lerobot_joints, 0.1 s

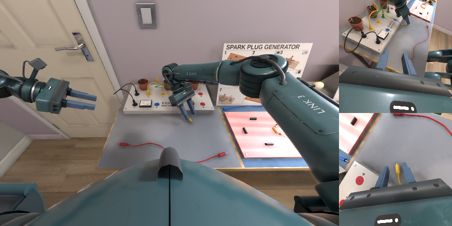R joints 91 3 -112 58 -70 111 -168, 450 -96 38, -46 -43 -77, -67 74 -1, 36. L joints 109 90 -111 112 -40 57 -69, 404 279 161, 25 -80 -55, -96 -29 -1, 36. Torso joints 315. Base. Head 0 49. Camera 107 0 440, 66 0 -75, 0 -100 0
{"right_j1.pos": 91.0, "right_j2.pos": 2.7, "right_j3.pos": -112.1, "right_j4.pos": 58.4, "right_j5.pos": -70.0, "right_j6.pos": 110.6, "right_j7.pos": -168.3, "right_grip.pos": 33, "left_j1.pos": 108.7, "left_j2.pos": 90.5, "left_j3.pos": -111.4, "left_j4.pos": 112.4, "left_j5.pos": -40.1, "left_j6.pos": 56.6, "left_j7.pos": -69.0, "left_grip.pos": 33, "t1.pos": 314.9, "forward.pos": 0.0, "left.pos": 0.0, "turn_left.pos": 0.0, "pan.pos": 0.1, "tilt.pos": 48.7}

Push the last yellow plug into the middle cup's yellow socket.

{"right_j1.pos": 91.0, "right_j2.pos": 2.6, "right_j3.pos": -112.0, "right_j4.pos": 58.1, "right_j5.pos": -70.0, "right_j6.pos": 110.7, "right_j7.pos": -168.4, "right_grip.pos": 33, "left_j1.pos": 108.6, "left_j2.pos": 90.5, "left_j3.pos": -111.5, "left_j4.pos": 112.3, "left_j5.pos": -40.1, "left_j6.pos": 56.6, "left_j7.pos": -69.0, "left_grip.pos": 33, "t1.pos": 314.9, "forward.pos": 0.0, "left.pos": 0.1, "turn_left.pos": 0.0, "pan.pos": 0.0, "tilt.pos": 48.7}
